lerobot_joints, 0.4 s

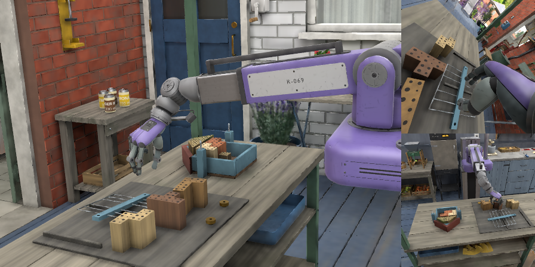R joints 6 81 110 40 -69 -89, 678 54 139, 12 1 -99, 34 94 5, 47, tips 15 17 122, 24 81 123, 6 78 123, -9 31 79, -18 32 71. Torso joints 710. Base. Camera -125 1373 674, 41 -87 -28, -91 -42 -5
{"j1.pos": 5.8, "j2.pos": 80.7, "j3.pos": 110.0, "j4.pos": 40.2, "j5.pos": -68.8, "j6.pos": -88.7, "grip.pos": 51, "thumb_x.pos": 15.2, "thumb_y.pos": 17.4, "thumb_z.pos": 121.7, "index_x.pos": 23.9, "index_y.pos": 80.8, "index_z.pos": 123.4, "middle_x.pos": 6.0, "middle_y.pos": 77.9, "middle_z.pos": 122.9, "ring_x.pos": -8.9, "ring_y.pos": 31.1, "ring_z.pos": 78.5, "little_x.pos": -18.2, "little_y.pos": 31.7, "little_z.pos": 70.6, "t1.pos": 710.0, "forward.pos": 0.0, "left.pos": 0.0, "turn_left.pos": 0.0}

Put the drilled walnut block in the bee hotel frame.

{"j1.pos": -0.1, "j2.pos": 80.1, "j3.pos": 104.2, "j4.pos": 37.8, "j5.pos": -78.0, "j6.pos": -91.1, "grip.pos": 13, "thumb_x.pos": 17.2, "thumb_y.pos": 44.3, "thumb_z.pos": 114.5, "index_x.pos": 22.7, "index_y.pos": 70.3, "index_z.pos": 123.4, "middle_x.pos": 6.0, "middle_y.pos": 63.8, "middle_z.pos": 119.6, "ring_x.pos": -8.9, "ring_y.pos": 30.1, "ring_z.pos": 74.5, "little_x.pos": -16.5, "little_y.pos": 31.0, "little_z.pos": 66.2, "t1.pos": 710.0, "forward.pos": 0.0, "left.pos": 0.0, "turn_left.pos": 0.0}
